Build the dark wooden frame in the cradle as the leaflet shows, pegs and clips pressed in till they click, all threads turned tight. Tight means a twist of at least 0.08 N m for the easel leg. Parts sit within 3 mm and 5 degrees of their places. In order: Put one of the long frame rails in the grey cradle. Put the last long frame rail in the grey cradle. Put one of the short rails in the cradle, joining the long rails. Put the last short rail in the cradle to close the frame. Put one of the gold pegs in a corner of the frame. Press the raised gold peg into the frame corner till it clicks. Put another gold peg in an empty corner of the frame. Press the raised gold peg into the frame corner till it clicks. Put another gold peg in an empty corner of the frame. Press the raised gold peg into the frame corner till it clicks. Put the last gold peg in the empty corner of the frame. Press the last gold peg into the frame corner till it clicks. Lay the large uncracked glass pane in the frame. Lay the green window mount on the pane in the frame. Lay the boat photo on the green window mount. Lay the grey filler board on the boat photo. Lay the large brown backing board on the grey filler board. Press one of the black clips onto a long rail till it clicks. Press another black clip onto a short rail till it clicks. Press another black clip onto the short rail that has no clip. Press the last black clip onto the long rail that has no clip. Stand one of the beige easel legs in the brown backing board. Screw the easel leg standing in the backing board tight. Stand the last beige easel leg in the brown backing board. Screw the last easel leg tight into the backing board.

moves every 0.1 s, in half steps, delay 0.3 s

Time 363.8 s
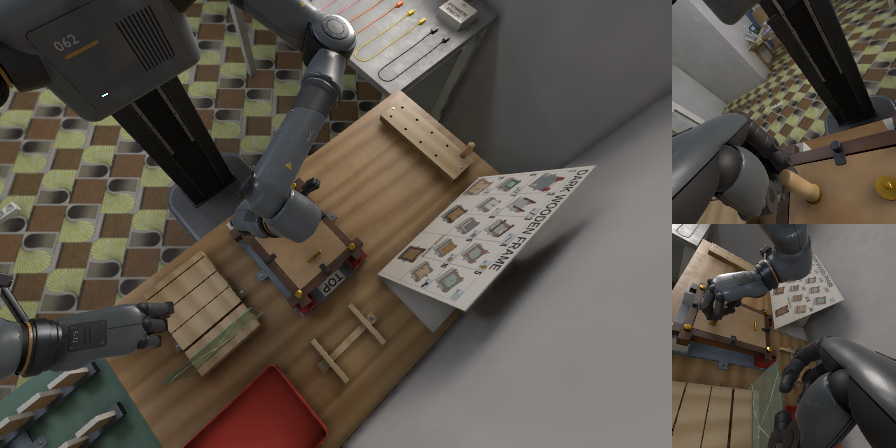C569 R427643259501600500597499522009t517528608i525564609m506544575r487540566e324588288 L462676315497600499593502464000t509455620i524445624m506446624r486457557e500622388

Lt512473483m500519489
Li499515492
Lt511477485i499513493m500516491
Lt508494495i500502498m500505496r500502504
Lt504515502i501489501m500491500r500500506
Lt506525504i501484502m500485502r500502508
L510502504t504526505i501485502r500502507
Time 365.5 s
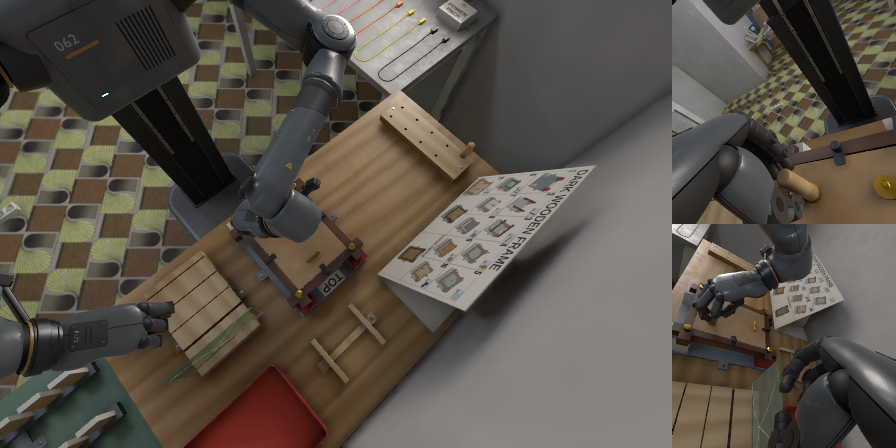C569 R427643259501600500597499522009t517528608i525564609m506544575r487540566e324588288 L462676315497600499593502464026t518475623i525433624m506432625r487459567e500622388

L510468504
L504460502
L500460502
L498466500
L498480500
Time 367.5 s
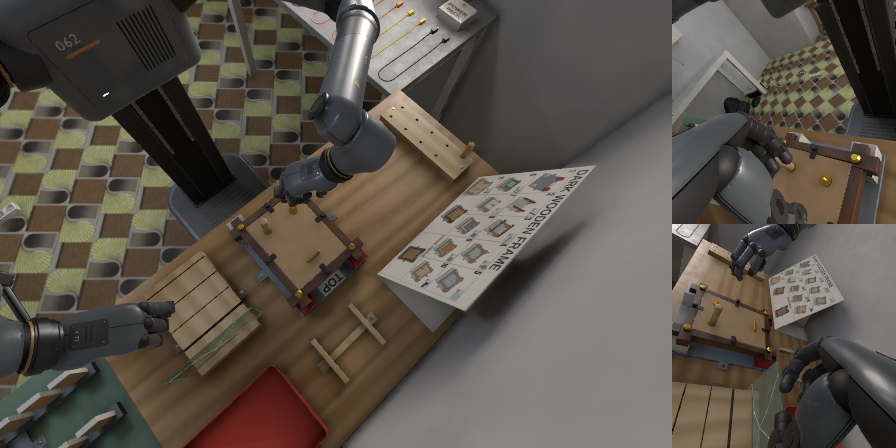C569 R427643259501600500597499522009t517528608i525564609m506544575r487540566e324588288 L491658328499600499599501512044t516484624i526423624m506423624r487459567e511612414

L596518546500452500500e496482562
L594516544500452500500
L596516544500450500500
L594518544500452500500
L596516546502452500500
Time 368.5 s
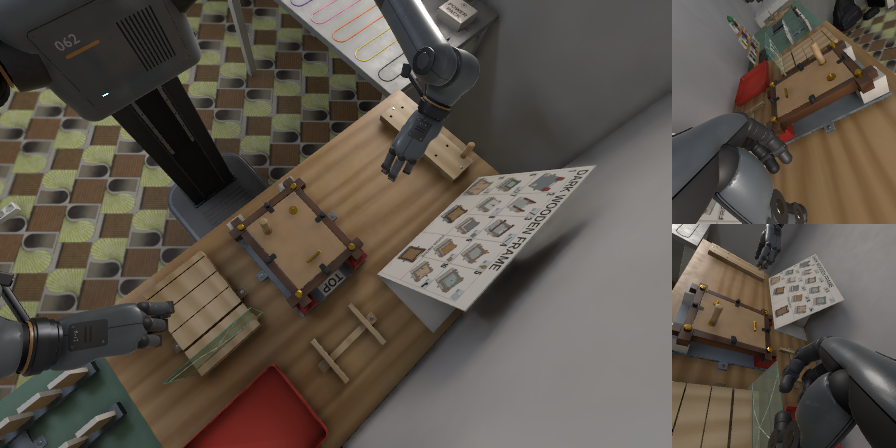C569 R427643259501600500598499522009t517528608i525564609m506544575r487540566e324588288 L543667353499600501550500587044t516484624i526423624m506423624r487459567e509607443

L594518544500450500500e500506500
L594516544500452498500e504506492
L594516544500452498500
L592514542500452498500
L584516540502456500500
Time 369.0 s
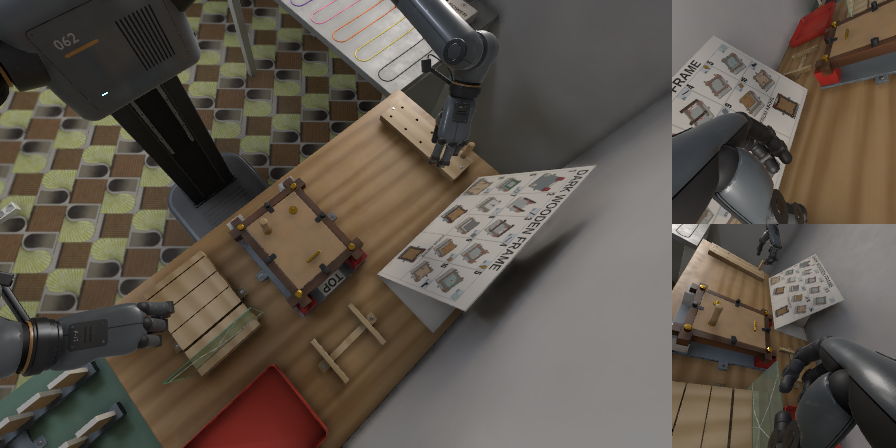C569 R427643259501600500597499522009t517528608i525564609m506544575r487540566e324588288 L568672365498600500505500600044t516484624i526423624m506423624r487459567e509607446

L572514532502462500500
L548518520500474498500
L524520510500488498500
L508514504500496498500
L502504500
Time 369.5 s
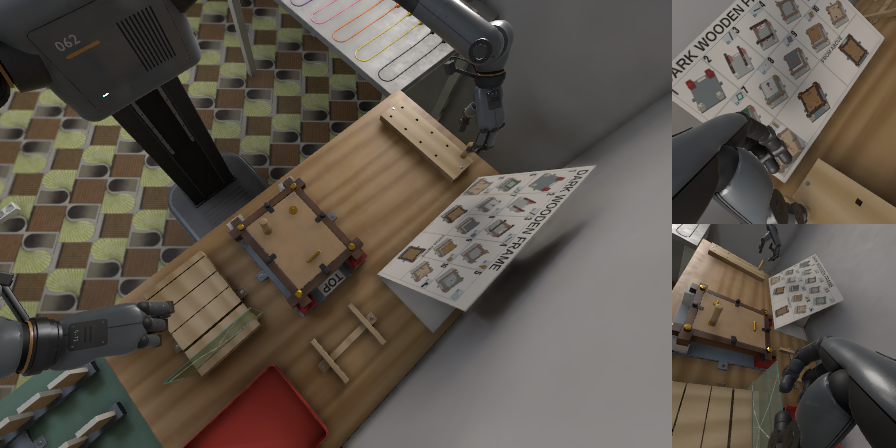C569 R427643259501600500598499522009t517528608i525564609m506544575r487540566e324589288 L592676376497600500463499593044t516484624i526423624m506423624r487459567e510611439

hold
hold
L502516500t500494500i500505500m500505500
L506532500
L506538498m500505500
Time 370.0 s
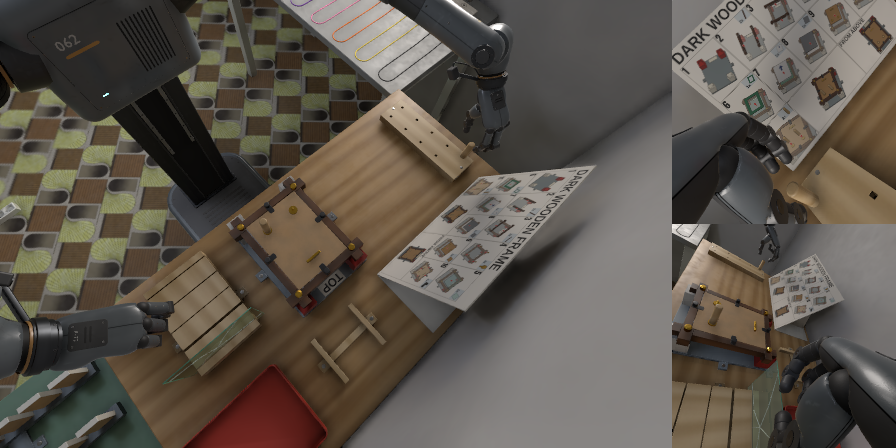C569 R427643259501600500598499522009t517528608i525564609m506544575r487540566e324589288 L595679378498600500458500591044t516484624i526423624m506423624r487459567e510613438

L506534498500502500500t500495500i500504500m500505500
L502524500t500495500i500504500m500505500
L500516500t500495500i500504500m500505500
L500510500t500495500i500504500m500505500
L500506500t500495500i500504500m500505500
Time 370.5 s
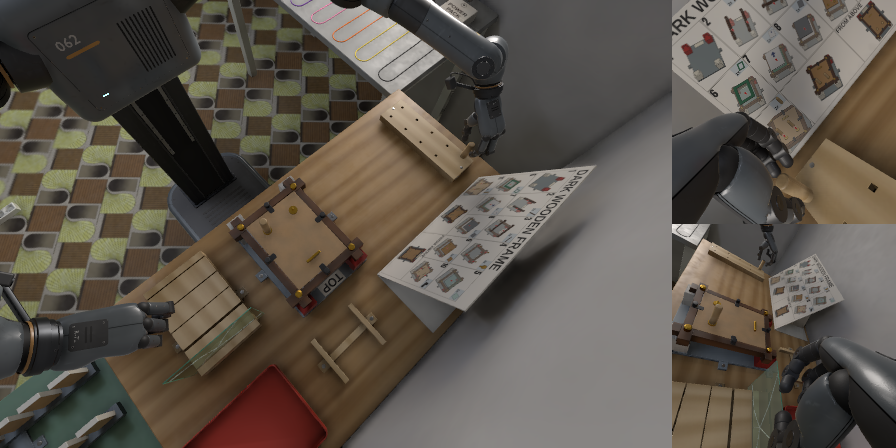C569 R427643259501600500598499522009t517528608i525564609m506544575r487540566e324589288 L597687378498600500459500591031t516477624i526429624m506430624r487459567e510617433

Lt500495500i500504500m500505500
Lt500495500i500504500m500505500
Lt500495500i500504500m500505500
Lt500495500i500504500m500505500
Lt500499500i500505500m500500499
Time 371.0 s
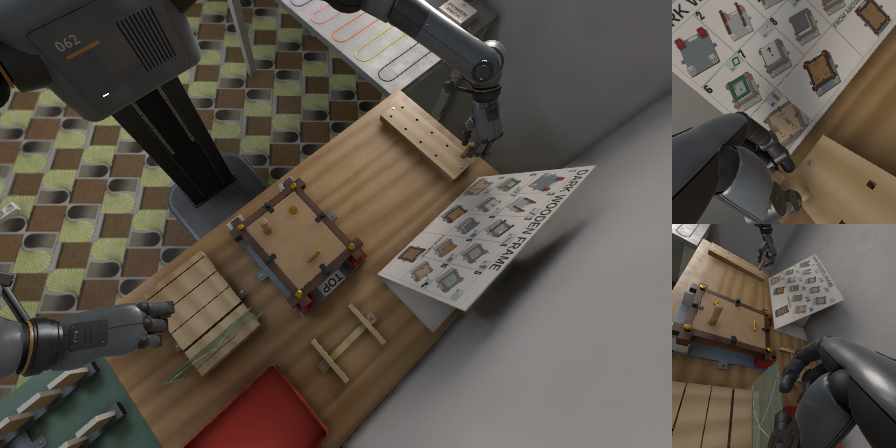C569 R427643259501600500598499522009t517528608i525564609m506544575r487540566e324589288 L597689378498600500459500591017t516470624i525435624m506437624r487459567e510618431

Lt500500499i500505500m500499499
Lt500497499i500501500m500502499
Lt501489497i500502499m500505499r500500499
Lt502483495i500504498m500508498r500500497
Li500506498
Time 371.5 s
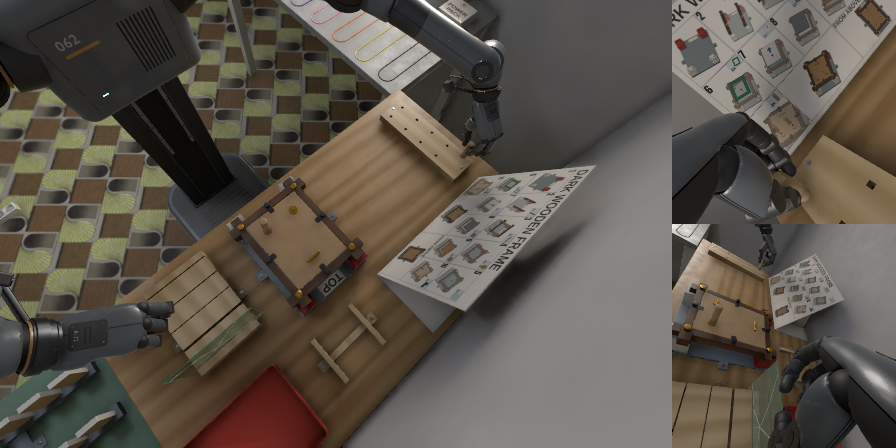C569 R427643259501600500598499522009t517528608i525564609m506544575r487540566e324589288 L597689378498600500459500591013t516469624i525440625m506439624r487459567e510618431

L500496500m500508497r500500497
L500476500r500500497
L496450500t501485495i499507497e500468528
L482426494498502498500m500509496r500500497e502454548
L464418486498504498500r500500497e496450560
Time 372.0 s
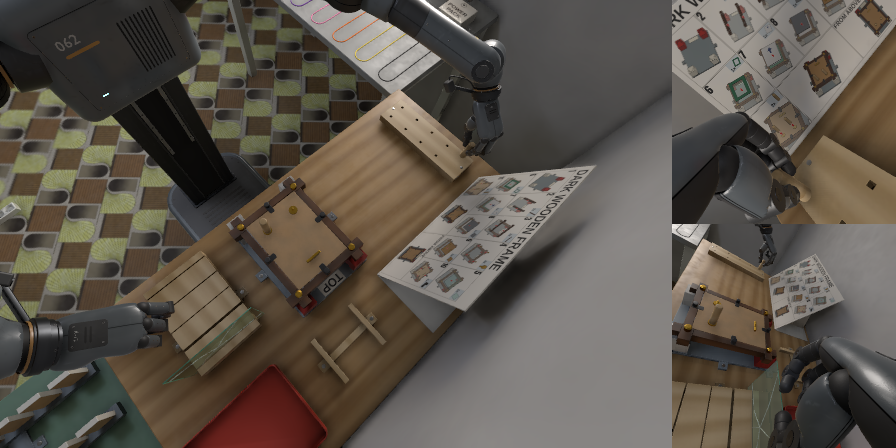C569 R427643259501600500598499522009t517528608i525564609m506544575r487540566e324589288 L597688378498600500459499591009t517465624i525440625m506440625r487459563e510618431

L436440476498510500500e488452564
L412466466498516500500t502483495i499507498r500499497
L400484460500518502500t502481494i499508498m500510496
L398488458500518502500m500511495
L398490456500518502500i499509497r500499499
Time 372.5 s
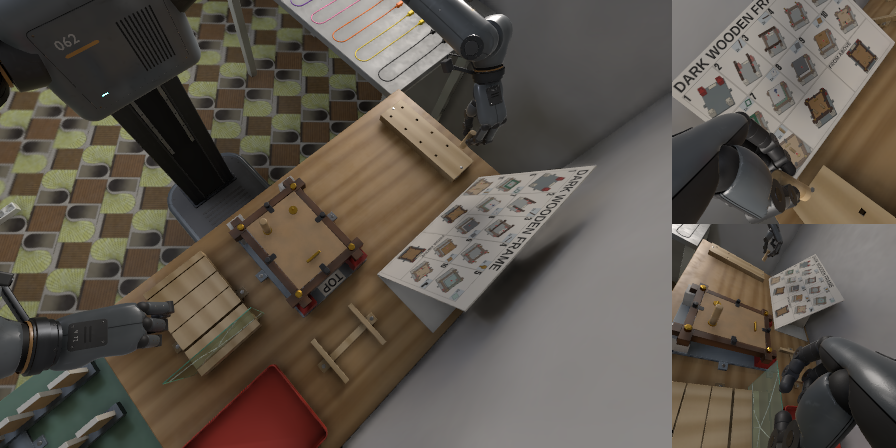C569 R427643259501600500597499522009t517528608i525564609m506544575r487540566e324588288 L587671374500600499464501593009t517465624i525440624m506440625r487459559e509607444

L398488456498518500500
L400488458498516500500
L398488458500516502500
L400490458500518502500
L400488458500518500500
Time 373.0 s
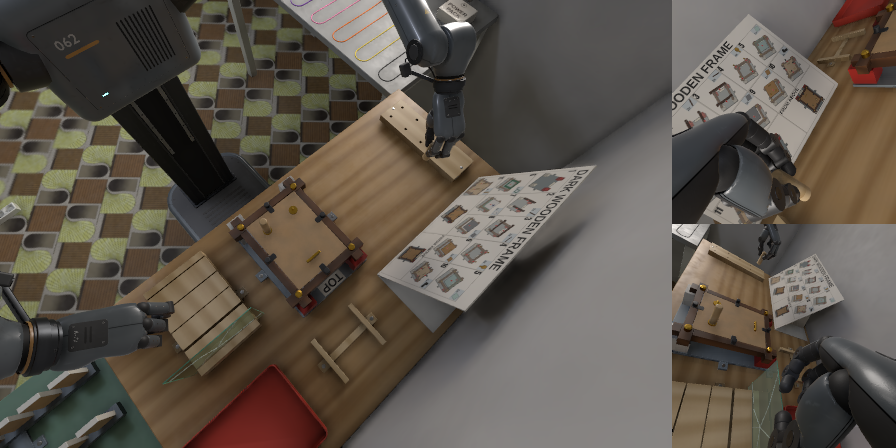C569 R427643259501600500598499522009t517528608i525564609m506544575r487540566e324588288 L559668362500600499480501598008t517465624i525440624m506440625r486458557e505599455

L400488458500518500500
L398488458498518502500e502494494
L398490458498518502500
L400488458500516500500
L400490460500516500500
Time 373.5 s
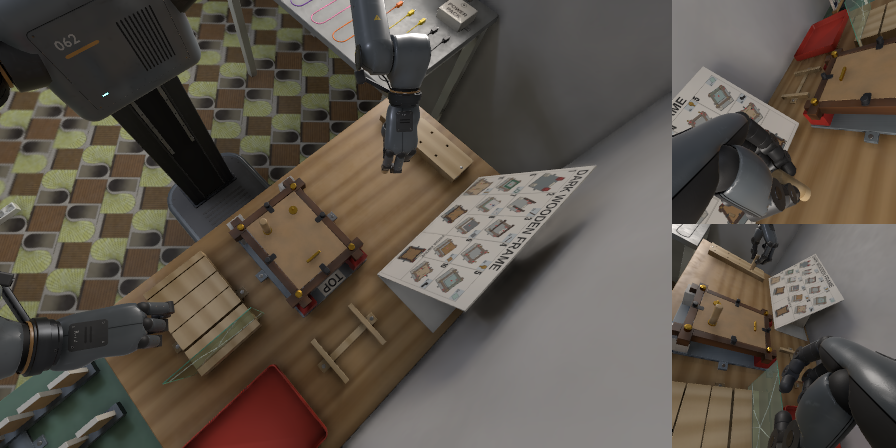C569 R427643259501600500598499522009t517528608i525564609m506544575r487540566e324588288 L531665351500600499496501600008t517465624i525440624m506440625r486458557e504597457

L398488458500518502500
L396490458500518502500
L398490458498518500500
L398492460498518500500e516524456
L404500462500516500500e516526446
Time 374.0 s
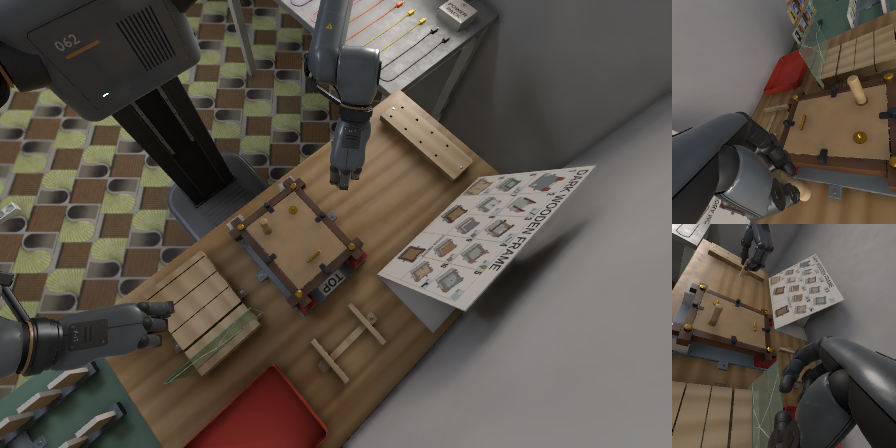C569 R427643259501600500598499522009t517528608i525564609m506544575r487540566e324588288 L503661339499600499512501599008t517465624i525440624m506440625r486458557e506599452

L426526470500512500500
L450550480500508500500
L478552490
L494542498
L500524502
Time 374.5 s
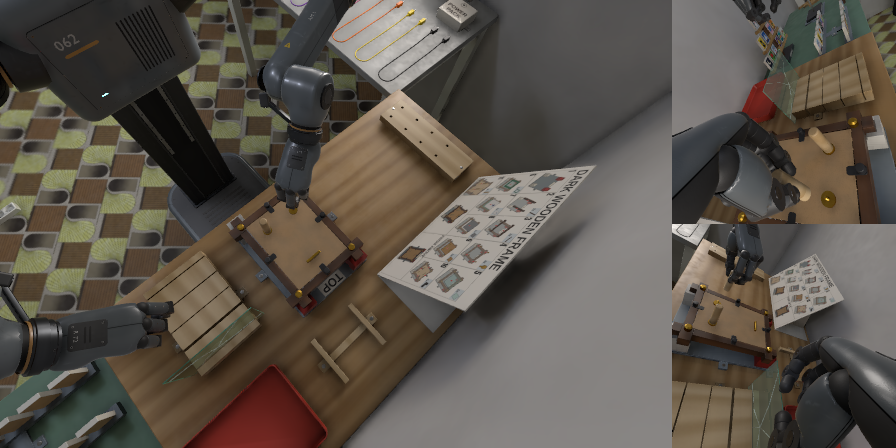C569 R427643259501600500598499522009t517528608i525564609m506544575r487540566e324588288 L480664329499600499526501597008t517465624i525440624m506440625r486458557e510607440

L500506502
Lt501482494m500512494
hold
hold
hold
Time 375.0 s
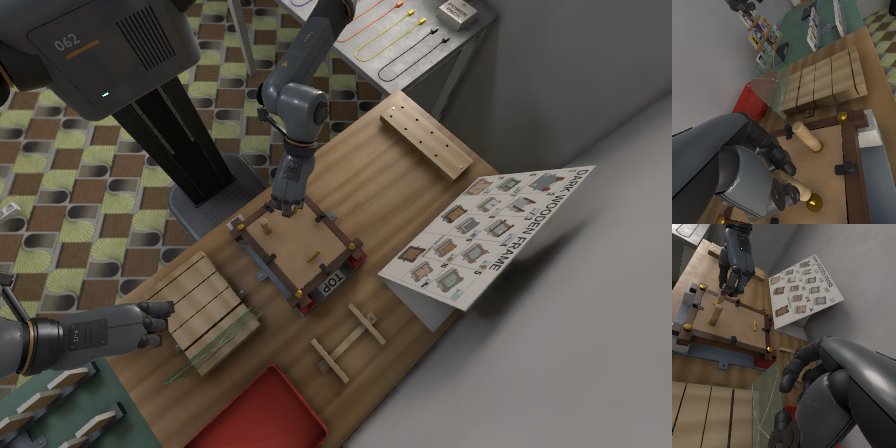C569 R427643259501600500598499522009t517528608i525564609m506544575r487540566e324588288 L478671329499600499526502596008t517465624i525440624m506440625r486458557e510613438

hold
L502498500
hold
hold
hold
hold
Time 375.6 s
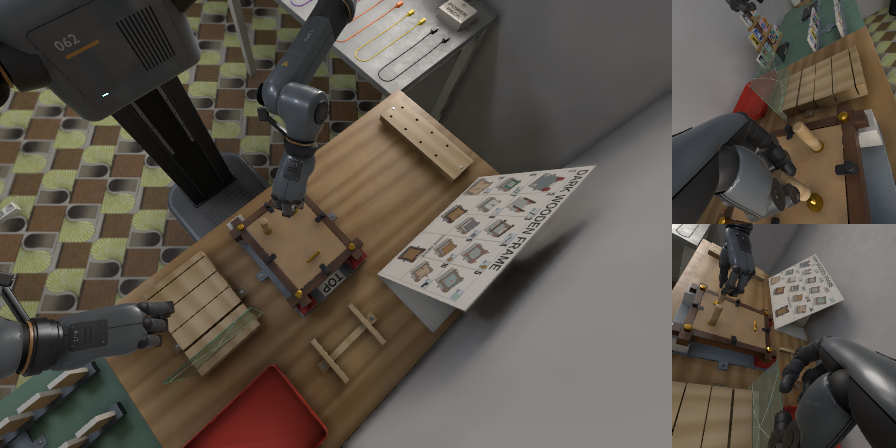C569 R427643259501600500598499522009t517528608i525564609m506544575r487540566e324588288 L478671329499600499526502596008t517465624i525440624m506440625r486458557e510613438

L498500500e496524500
Le494538506
L500502502e492540506
Le494528504
hold
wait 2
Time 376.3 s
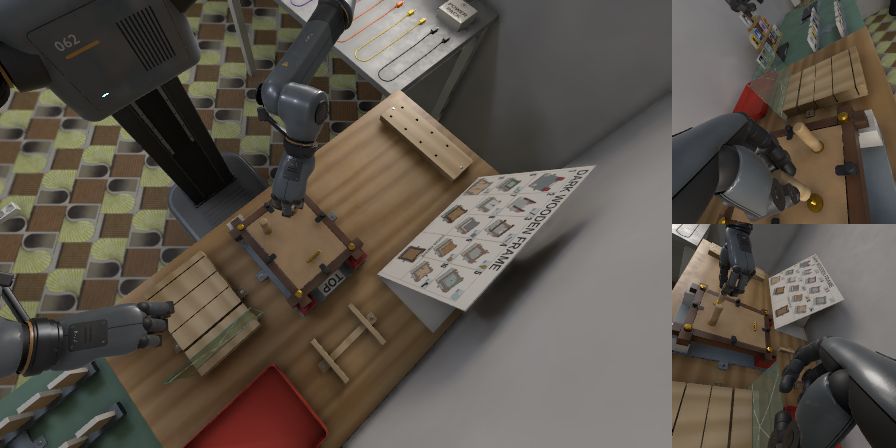C569 R427643259501600500598499522009t517528608i525564609m506544575r487540566e324588288 L478671329499600498526502596008t517465624i525440624m506440625r486458557e509619439

L500504504
L500508508
L500508510
L500508508
L500510504
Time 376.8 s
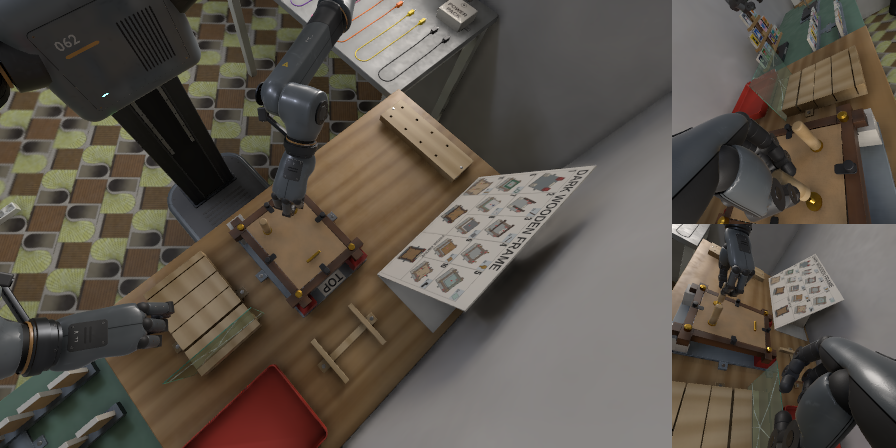C569 R427643259501600500598499522009t517528608i525564609m506544575r487540566e324588288 L478672329499600499526502596008t517465624i525440624m506440625r486458557e509620439

L500512500
L500512500
hold
L500502500
hold
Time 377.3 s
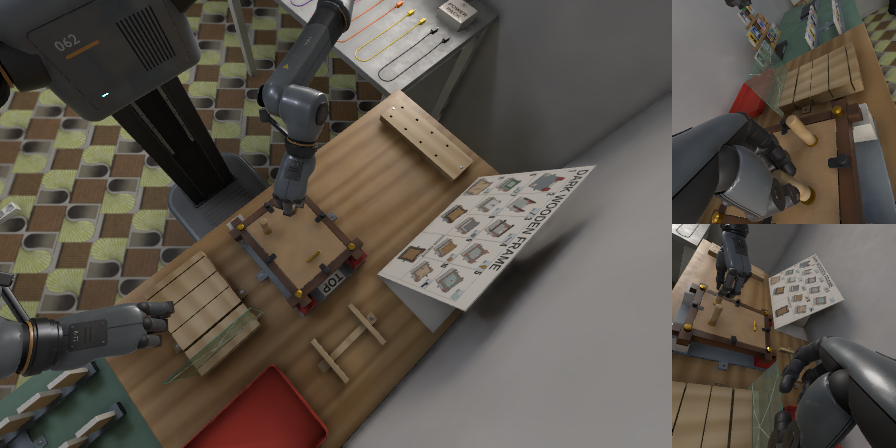C569 R427643259501600500598499522009t517528608i525564609m506544575r487540566e324588288 L478674330499600498526502596008t517465624i525440624m506440625r486458557e508621440

hold
L500502500500506500500
L500502500500520500500
L502502500500538500500
L502502500502564498500
L502504500502584498500
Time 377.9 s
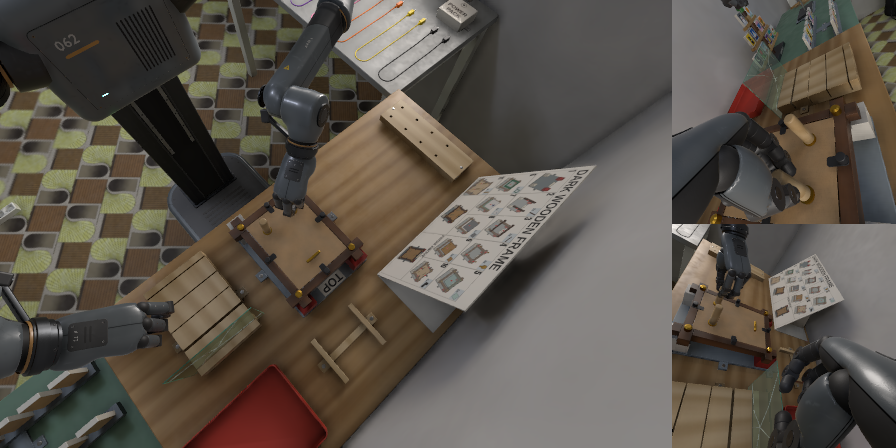C569 R427643259501600500598499522009t517528608i525564609m506544575r487540566e324588288 L478675330499600498530502595008t517465624i525440624m506440624r486458557e508621440

L502504500500594500500
L500502500500596500500
L500502498500596500500
L498502498502598500500
L498502498502596500500
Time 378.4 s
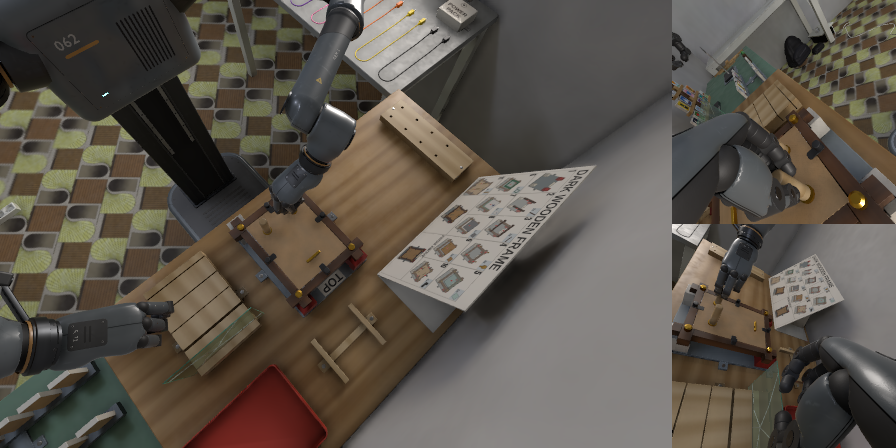C569 R427643259501600500598499522009t517528608i525564609m506544575r487540566e324588288 L479675331499600498584502554008t517465624i525440624m506440624r486458557e510619431

L498502498502598500500
L498502498500598500500
L498502500500596498500
L498502500500596498500
L498500500502586498500
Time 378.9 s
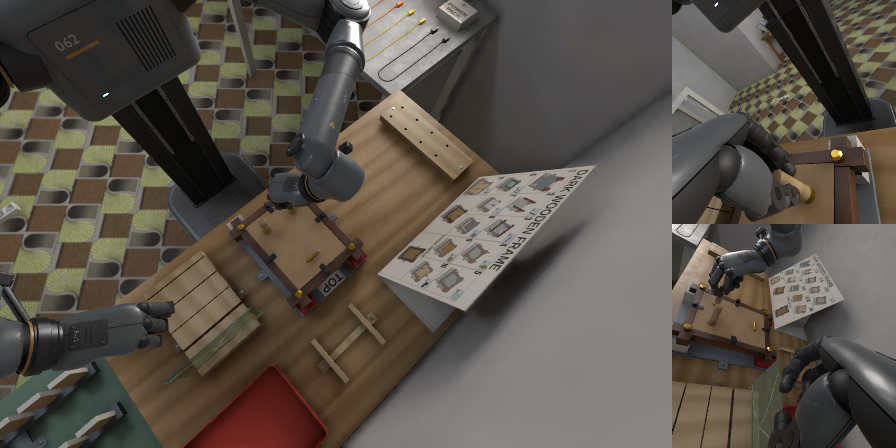C569 R427643259501600500598500522009t517528608i525564609m506544575r487540566e324588288 L479675330497600499594503467008t517465624i525440624m506441624r486458557e508622408

L498500500502550500500
hold
hold
hold
L500502500500500498500t500488496i500505498m500508496
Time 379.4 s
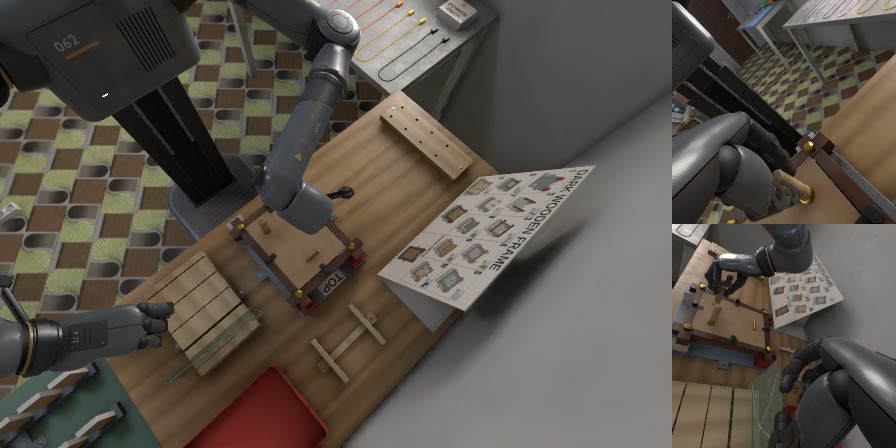C569 R427643259501600500598499522009t517528608i525564609m506544575r487540566e324588288 L479675330496600501554503416008t517465624i525441624m506441624r486458557e502622392

L498502500500496496500t500497499i500501499m500502499
L498502502500490496500t500501500i500499500m500499500
L500502502498478496500t500501500i500499500m500498500
L500502500498460496500t500501500i500498500m500498500
L500502500500430498500t500502500i500497500m500497500
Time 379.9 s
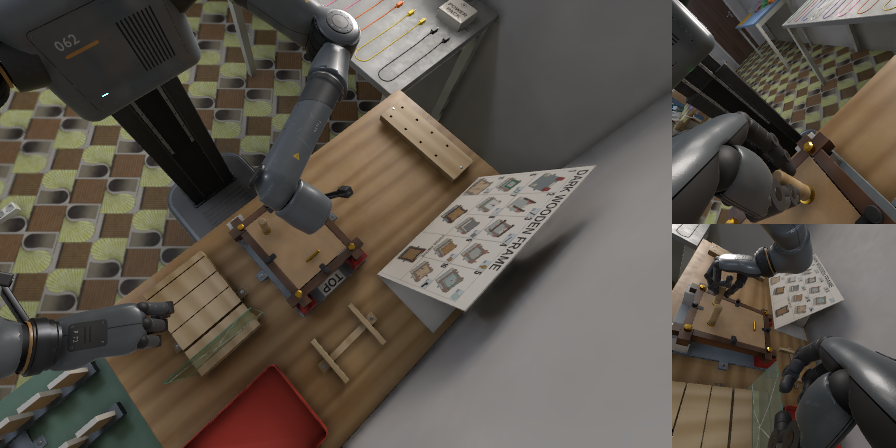C569 R427643259501600500598499522009t517528608i525564609m506544575r487540566e324588288 L479675330498600501556502417010t517467624i525440624m506440624r486458557e502622392

L500500502500406502500t500506499i501494500m500495500r500501502
L502500502500398502500t500505499i501494500m500497500r500501505
L502500502500396502500t500503499i500497500m500498500r500501505
L500500502500396500500i500501500r500501506
L500498502500396500500t500499500r500501505
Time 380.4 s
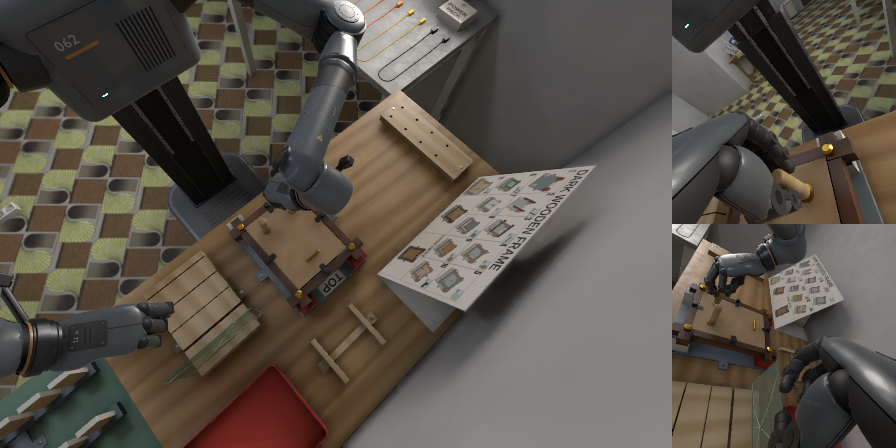C569 R427643259501600500598499522009t517528608i525564609m506544575r487540566e324588288 L479675330500600500593500463020t517471624i525435624m506435624r487458558e506624401

L500498502498396500500r500501504
L500500502498396500500
L500500500500396500500r500500501
L498500500500398500500r500500501
L496500500498398500500
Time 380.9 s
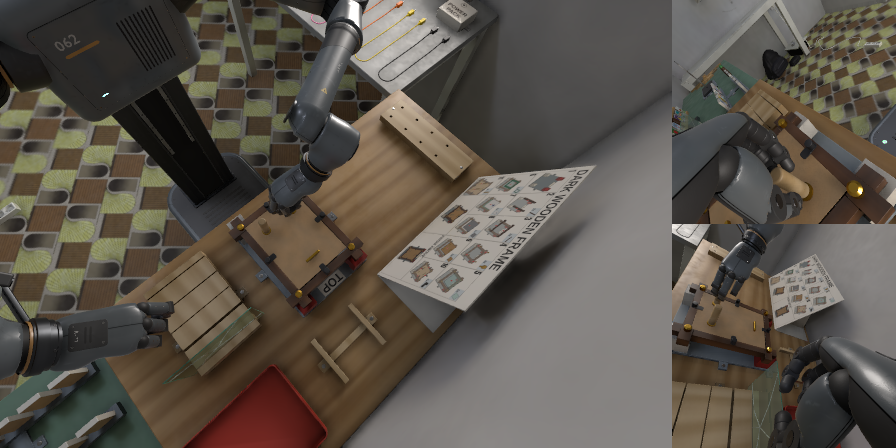C569 R427643259501600500598499522009t517528608i525564609m506544575r487540566e324588288 L479675331500600502582499557021t517472623i525435624m506434624r487460566e509625426

L496500500498398500500
L496500500498398500500
L496500498498396498500
L498500498500394498500
L498500496500396500500
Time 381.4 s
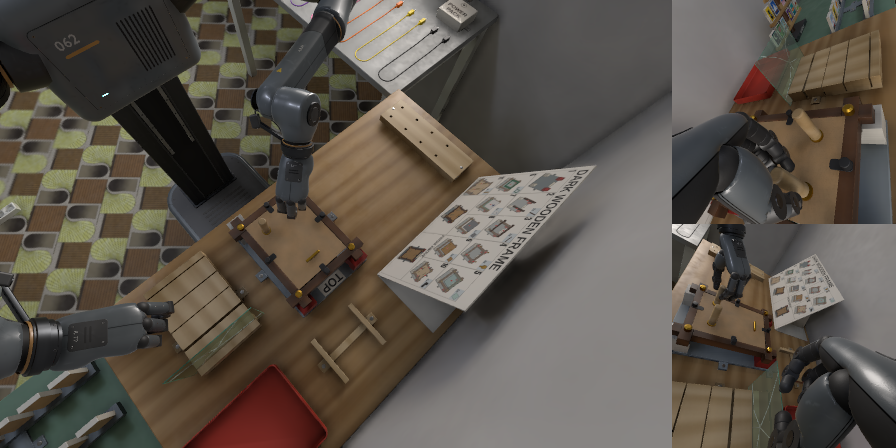C569 R427643259501600500598499522009t517528608i525564609m506544575r487540566e324588288 L478676331497600503500497600021t517472623i525435624m506434624r487460567e507627440

L500498496500396500500
L498498498500408498500
L498498500500448496500
hold
L500498502502498498500
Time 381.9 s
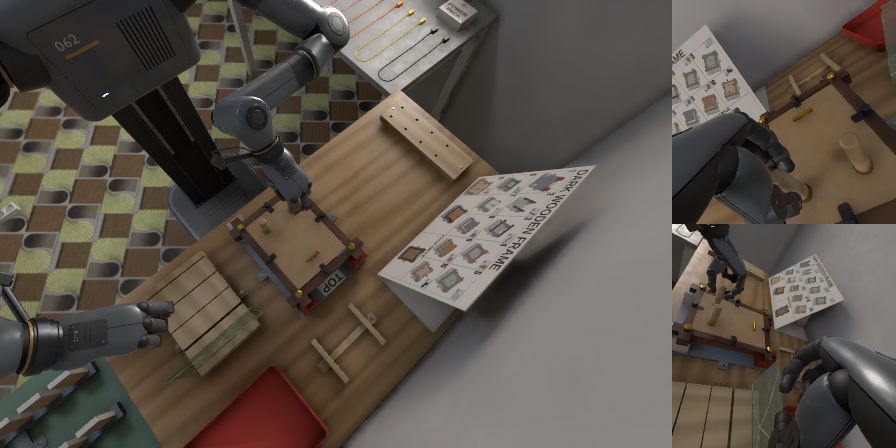C569 R427643259501600500598499522009t517528608i525564609m506544575r487540566e324588288 L478675330495600499417497556021t517472623i525435624m506434624r487460567e499646426

hold
L500500500500500500500
hold
hold
Lt500497500i500502500m500503500
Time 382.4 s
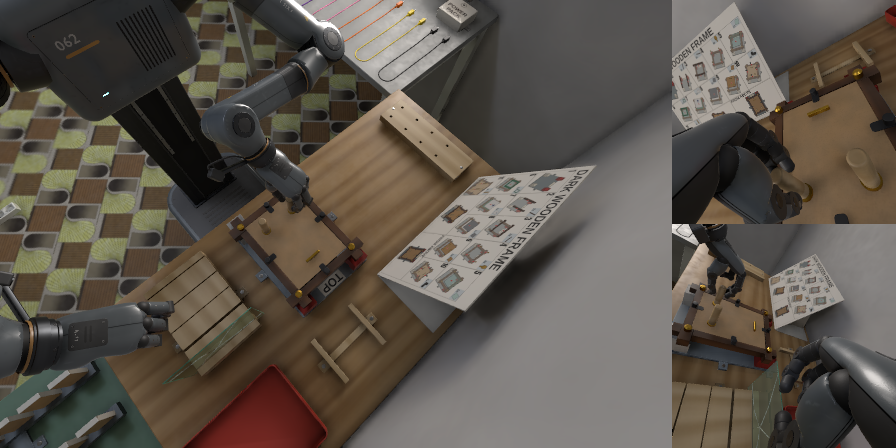C569 R427643259501600500598499522009t517528608i525564609m506544575r487540566e324588288 L478675330497600499410498543021t517472623i525435624m506434624r487460567e496650419

L502498500502504498500t500496500i500503500m500504500
L502498498502506498500t500496500m500505500
L500498498502510498500t500496500i500503500m500505500
L500498500502516498500t500496500i500503500m500505500
L500500500500526498500t500501500m500501500
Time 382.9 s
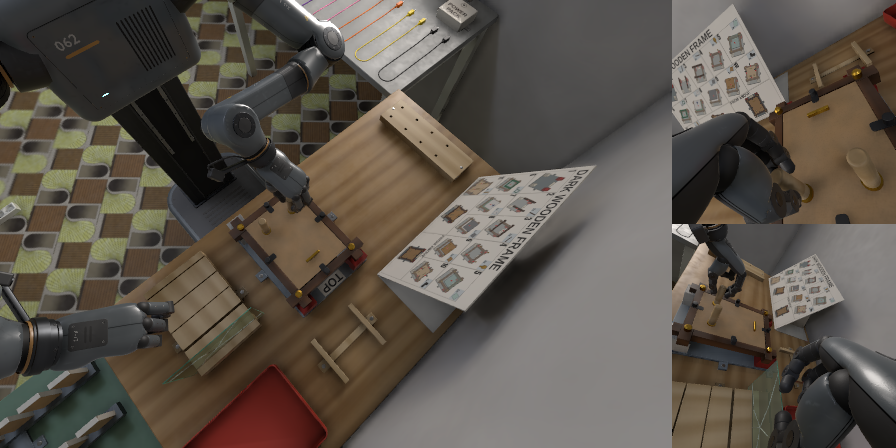C569 R427643259501600500598499522009t517528608i525564609m506544575r487540566e324588288 L478675330498600499411498545016t517469623i525437624m506437624r487460567e496650420

L500500500500540500500i500503501m500499500
L500502502500566500500i500503501
L502502502500590500500t501492498i500502499m500504498
L502500504500598500500t502481494i500506497m500510496r500500497
L502498504500600502500t503472490i499511495m500514494
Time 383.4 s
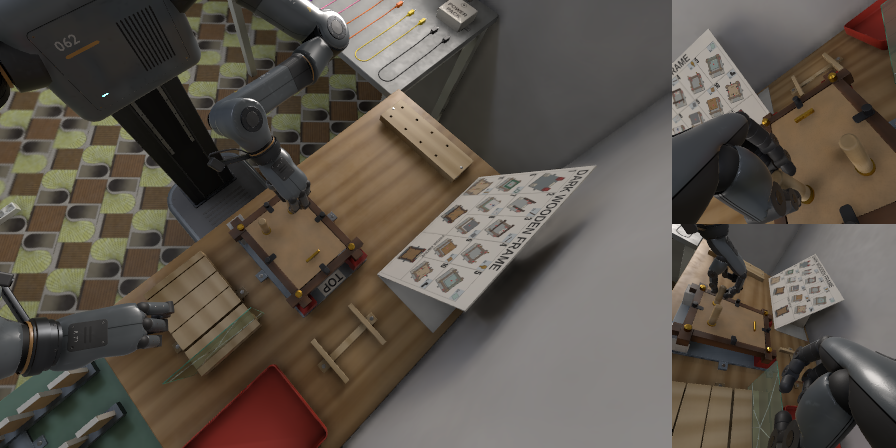C569 R427643259501600500598499522009t517528608i525564609m506544575r487540566e324588288 L478675330499600501426499567013t517469624i525440625m506439625r487460567e499647424

L502498502498600502500t503473489i499512495m500514494r500500497
L502498500498600502500i499513495r500500497
L504498500500600500500m500515493r500500497
L504498500500598500500t502475490r500500497
L502498500500598502500r500500497
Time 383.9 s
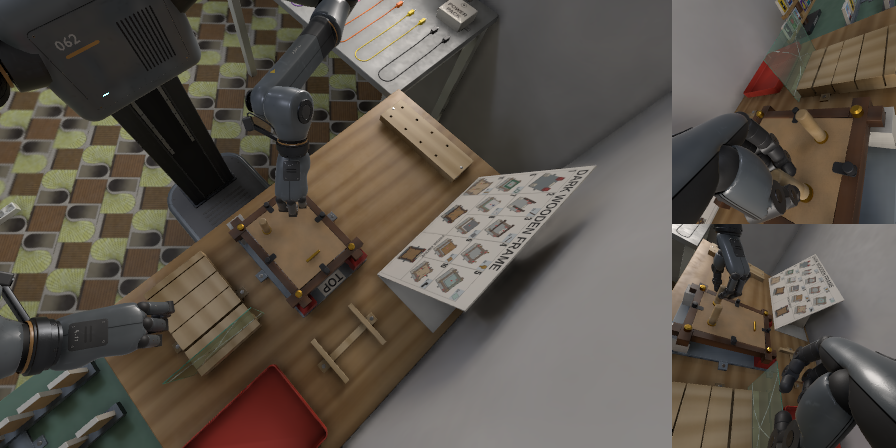C569 R427643259501600500598499522009t517528608i525564609m506544575r487540566e324588288 L478676330500600501509499600008t518465623i525441624m506441624r487460564e506631440

L502498500500600502500
L500498500500600500500r500499497
L498498498500602500500
L498498498500602500500
L498498500500602500500i499512495r500499499
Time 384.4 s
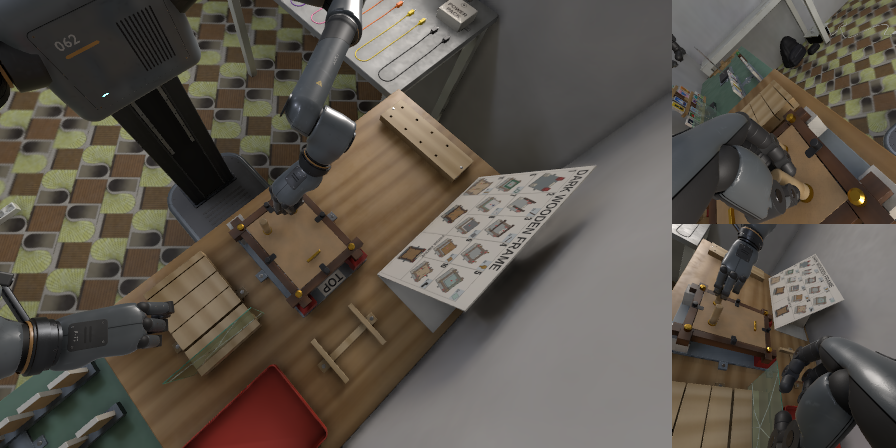C569 R427643259501600500598499522009t517528608i525564609m506544575r487540566e324588288 L479676331500600500585500552008t517465623i525441624m506441625r487460559e509622430

L498498500502600500500
L498498500502600498500
L500498498502602498500
L500498498502588498500
L498498500502550498500
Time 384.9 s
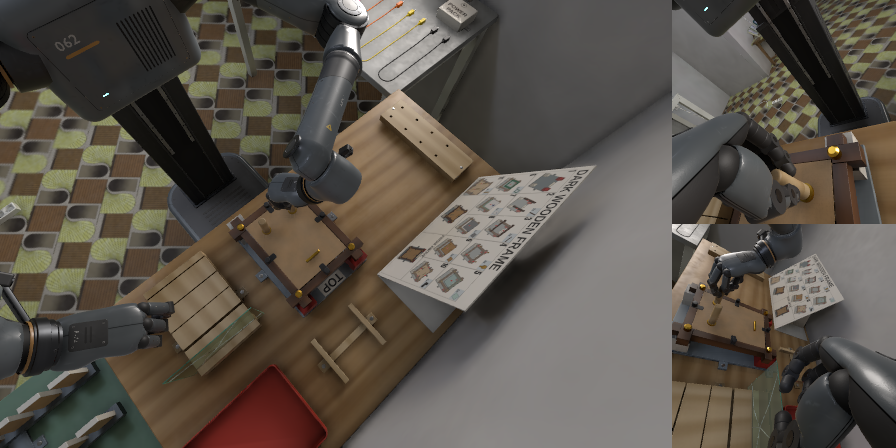C569 R427643259501600500598500522009t517528608i525564609m506544575r487540566e324588288 L479675330498600498592501461008t517465623i525441624m506441625r487458557e507625407

hold
L500498502500502500500t500479492i499509497m500513494r500499499
Lt500483494i499508498m500511495
hold
L500498500
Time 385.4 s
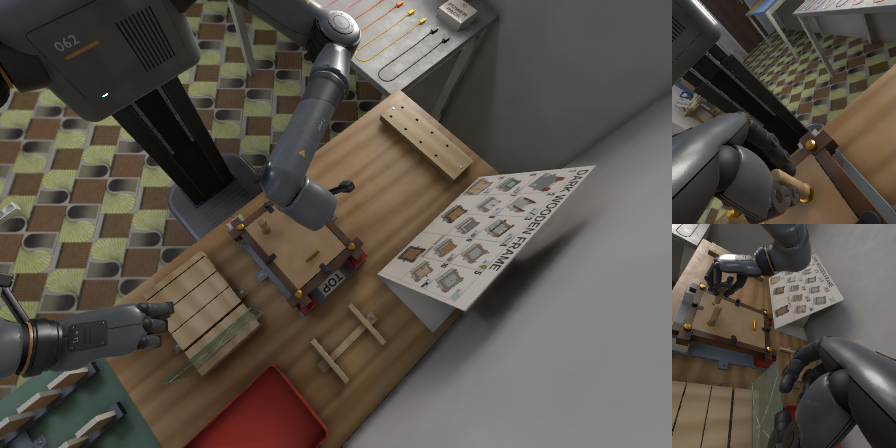C569 R427643259501600500598499522009t517528608i525564609m506544575r487540566e324588288 L479676330497600499562501421008t517465623i525441624m506441625r487458557e503624394

Lt500488496i500505498m500508496
L500498500500498498500t500497499i500501499m500502499
L500498500502492498500t500501500i500499500m500499500
L500496500502478498500t500501500i500498500m500499500
L498498500502460498500t500501500i500498500m500498500
L498500502500430498500t500502500i500498500m500498500
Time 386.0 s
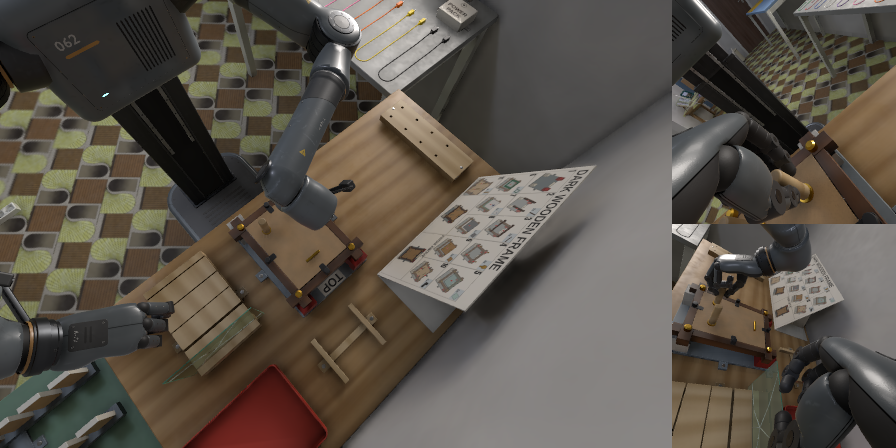C569 R427643259501600500598499522009t517528608i525564609m506544575r487540566e324588288 L479675330498600499563501422010t517467623i525440624m506440625r486457556e503624394

L500500504500408500500t500504500i500496500m500495500r500501503
L502500504500398502500t500504500r500501505
L500500502500398502500i500498500r500500506
L500500502500398502500t500501500r500501505
L500500502500396500500r500501505
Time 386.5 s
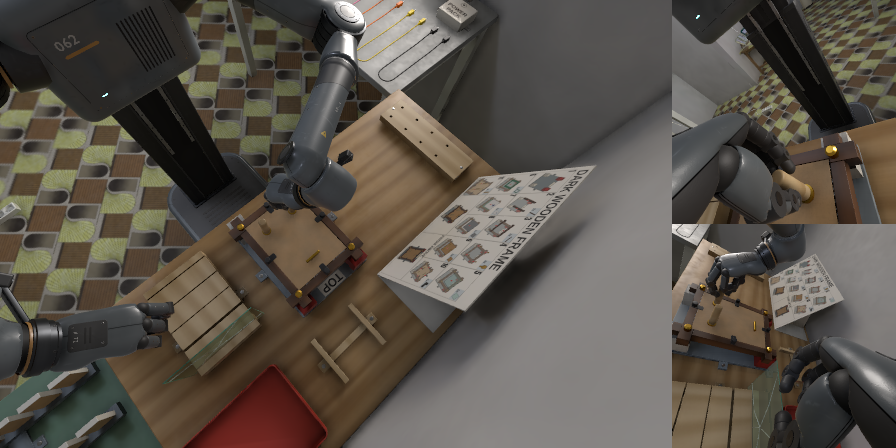C569 R427643259501600500598499522009t517528608i525564609m506544575r487540566e324588288 L479675330500600501596500471018t517470623i525436624m506436625r487458557e506626403

L500500502500396500500
L498500502498398500500r500501503
L498500502498396500500
L496500500498398500500
L496500500498398500500
